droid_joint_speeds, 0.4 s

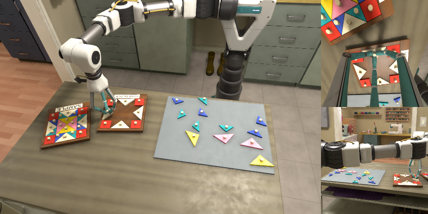R joints 104 70 -97 64 -88 92 24, 568 -559 34, -1 0 -100, -87 49 0, 7, tips 0 -10 199, 8 5 198, -9 5 198. Torso joints 287. Base. Camera 1143 -126 758, -65 -21 -73, -23 97 -7

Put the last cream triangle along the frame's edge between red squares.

[-0.01, 0.00, 0.00, -0.01, 0.00, -0.01, 0.00, 1.00, 0.000, -0.003, 0.001, 0.004, 0.007, 0.002, -0.003, 0.002, 0.002, 0.000, 0.000, 0.000, 0.000]
